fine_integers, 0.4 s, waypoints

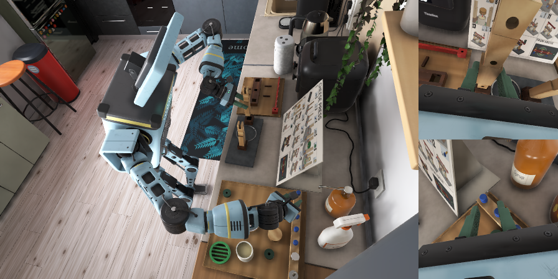R 685 -339 1009, 49 58 -65, 76 -65 1, 34. L 481 128 1054, 85 -14 -50, -16 -99 0, 33. Base. Camera 570 -752 2028, -21 55 -81, 98 12 -17
68529,-33872,100889,-23357,-10911,-10815,3371,48133,12769,105378,26420,-2157,15195,3341,0,0,0

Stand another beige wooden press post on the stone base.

68507,-33865,100918,-23351,-10913,-10824,3371,48109,11970,104577,26406,-2170,15204,2350,-70,-42,0
